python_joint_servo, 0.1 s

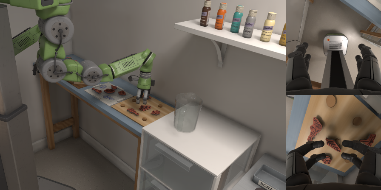R joints 39 -11 71 42 47 -129 -1, 421 -473 58, 0 1 -100, 99 14 0, 41, tips 18 -28 131, 18 28 130, -18 28 131, -18 -28 131. L joints -33 -57 95 79 110 160 -127, 315 46 149, 0 0 -100, 0 -100 0, 126, tips 18 74 147, 18 -74 147, -18 -74 147, -18 74 147. Torso joints 711. Base. Camera -806 -842 784, 84 26 -47, 33 -94 7
right.servo_j([0.683, -0.185, 1.234, 0.742, 0.815, -2.252, -0.011])
right.gripper.move(0.041)
right.move_thumb(0.018, -0.028, 0.131)
right.move_index(0.018, 0.028, 0.130)
right.move_middle(-0.018, 0.028, 0.131)
right.move_ring(-0.018, -0.028, 0.131)
left.servo_j([-0.573, -0.997, 1.653, 1.386, 1.916, 2.787, -2.224])
left.gripper.move(0.126)
left.move_thumb(0.018, 0.074, 0.147)
left.move_index(0.018, -0.074, 0.147)
left.move_middle(-0.018, -0.074, 0.147)
left.move_ring(-0.018, 0.074, 0.147)
torso.move(0.711)
base.move(0.000, 0.000, 0.000)

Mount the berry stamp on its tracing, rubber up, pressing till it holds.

right.servo_j([0.786, -0.044, 1.119, 0.697, 0.785, -2.214, -0.210])
left.servo_j([-0.574, -0.998, 1.654, 1.385, 1.915, 2.787, -2.224])
